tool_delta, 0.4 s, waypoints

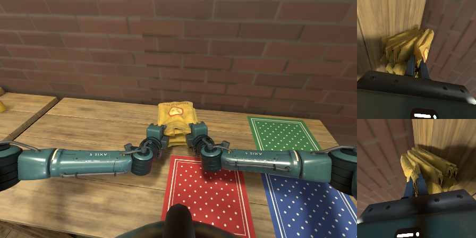R 54 460 459, -20 33 92, 8 94 -32, 7. L -60 457 446, 20 33 92, 6 -94 33, 9. Base. Head 0 42. Camera 1361, 0 67 74, 100 0 0

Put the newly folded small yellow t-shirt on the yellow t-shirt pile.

R500502500501500500497 L500497499498500500499 B500500500 E500501
